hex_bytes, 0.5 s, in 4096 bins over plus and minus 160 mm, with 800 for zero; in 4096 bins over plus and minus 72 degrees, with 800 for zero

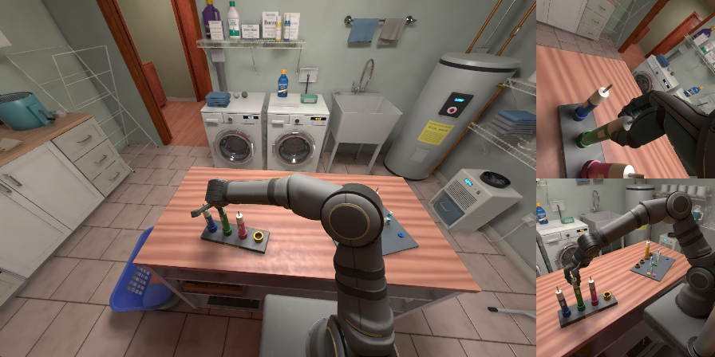R -173 533 402, 1 100 -2, -36 2 93, 21, tips 12 22 105, 20 56 105, 5 56 105. Base. Camera 724, 0 68 73, 100 0 0

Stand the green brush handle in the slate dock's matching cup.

80280A984800800800EB4800800800800800800800800800800800800
